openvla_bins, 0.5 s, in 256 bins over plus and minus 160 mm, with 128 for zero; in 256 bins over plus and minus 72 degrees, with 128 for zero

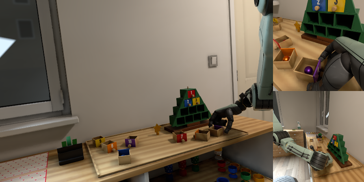R 451 208 1044, -41 86 -30, -62 -2 78, 45, tips 20 12 148, 20 100 150, 8 52 89, -13 48 80. Base. Camera 391, -10 -99 -10

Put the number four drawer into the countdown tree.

128 128 128 128 128 128 81 128 133 128 128 124 128 128 128 128 128 128 128 128 128 128
